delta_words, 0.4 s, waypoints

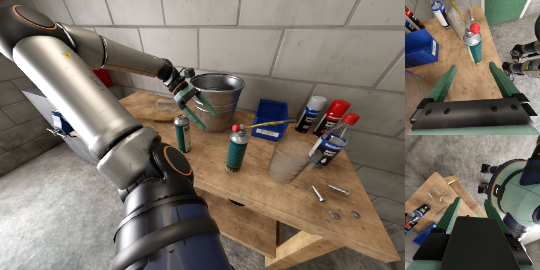R 245 74 -15, 2 100 -3, -92 1 -40, 58. L 21 275 430, 67 69 -29, -48 10 -87, 80. Camera 1360, 0 63 77, 100 0 0

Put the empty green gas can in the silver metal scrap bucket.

R left 1 L left 99 up 15 away 60 tipaway 7 cw 21 tipleft 17
